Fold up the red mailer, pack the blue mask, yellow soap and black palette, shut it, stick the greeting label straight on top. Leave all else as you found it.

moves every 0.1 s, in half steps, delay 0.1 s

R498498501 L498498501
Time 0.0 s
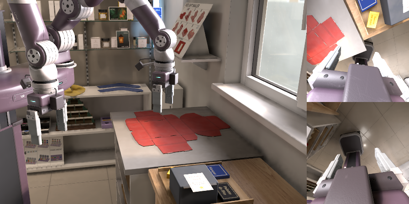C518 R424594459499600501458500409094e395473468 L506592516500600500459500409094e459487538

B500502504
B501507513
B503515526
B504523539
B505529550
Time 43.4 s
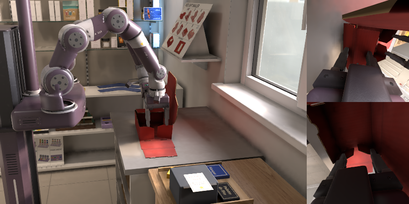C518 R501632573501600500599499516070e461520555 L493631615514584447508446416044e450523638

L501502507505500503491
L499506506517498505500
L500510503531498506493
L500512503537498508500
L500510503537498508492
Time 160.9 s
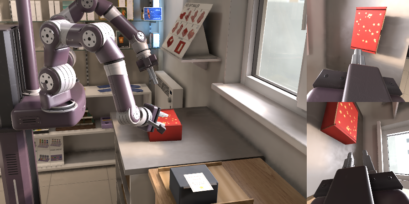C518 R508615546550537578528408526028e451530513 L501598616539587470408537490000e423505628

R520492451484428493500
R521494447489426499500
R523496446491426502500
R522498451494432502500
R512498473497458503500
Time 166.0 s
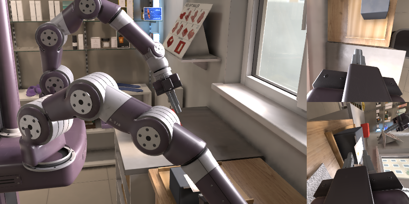C518 R532627449478522595495403522028e498566410 L520598520539587470408537489000e442506531

hold
R497500500500500500472
hold
hold
hold
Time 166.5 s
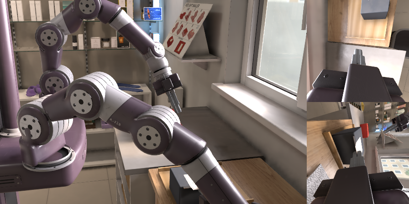C518 R532627449478522595495402521000e498566410 L520598520539587470408537489000e442506531

hold
hold
L498498501
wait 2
L498496501
hold
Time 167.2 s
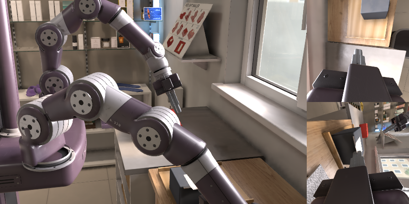C518 R532627449478521595496402520000e498567410 L520598520539587470408537489000e442506531

hold
hold
R499492498493500498500
R497478497489500496500
R499462496486500496500
R497450497485500497500
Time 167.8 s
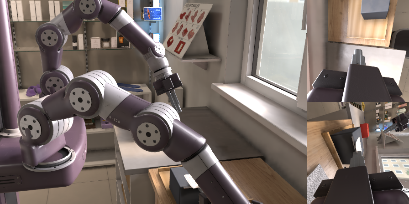C518 R532625449479524595495403523000e497563410 L520598520539587470408537489000e442506531

R499444496485500497500
R501442492486498496500
R502440483486498496500
R502442478488500497500
R502464483492500499500
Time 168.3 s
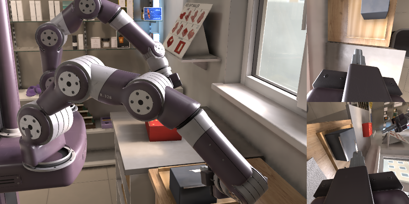C518 R533611446480537591492407536000e493547411 L520598520539587470408537489000e442506531

R499486496
hold
hold
hold
hold
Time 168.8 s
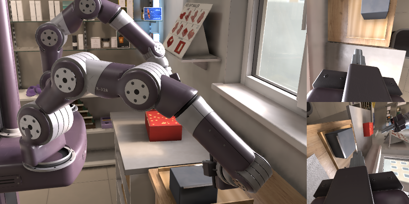C518 R533606444480541589491409540000e492543411 L520598520539587470408537489000e442506531

R496498501
R494498499
hold
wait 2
B500502500
B500510500
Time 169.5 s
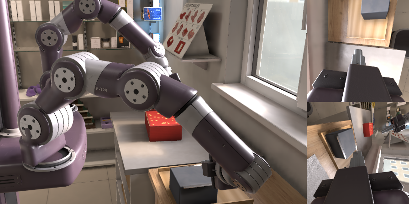C518 R533606444480540589492409540000e492543411 L520598520539587470408537489000e441506532

B500521500
B500532500
B500542500
B500551500
B500558500
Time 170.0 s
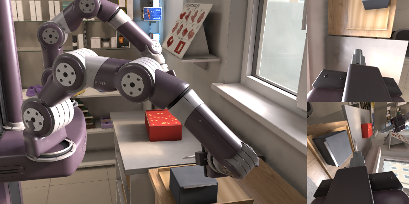C518 R529606459480540589492409540000e489542424 L517598536539587470408537489000e439506544

B500563500
B500566501
B500567501
B500566500
B500563500
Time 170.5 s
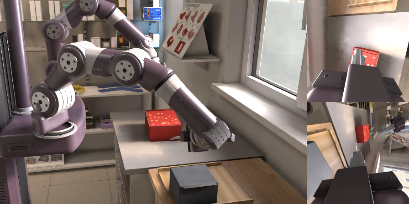C518 R522606494479541589491409540000e482543458 L510598570539587470408537489000e432506578

B500558500
B500551500
B500543500
B500534500
B500523500
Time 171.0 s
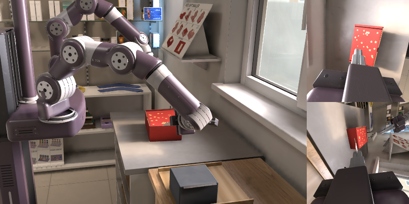C518 R517606522479541589491409540000e476543487 L504598598539587470408537489000e426506607

R499500496502500499500 B500512500
hold
hold
hold
hold
